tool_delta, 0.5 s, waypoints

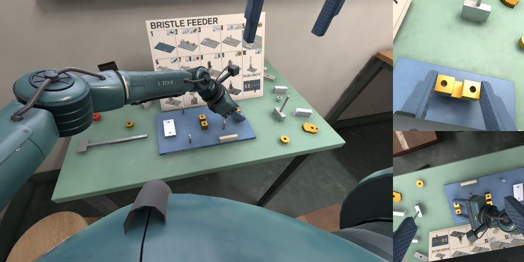R 139 100 289, 0 100 0, -98 0 -21, 110. L 144 409 429, 69 71 15, 21 0 -98, 52. Base. Head -12 50. Camera 1258, 0 77 64, 100 0 0

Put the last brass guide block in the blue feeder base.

R500500500 L491500508500500500490 B500500500
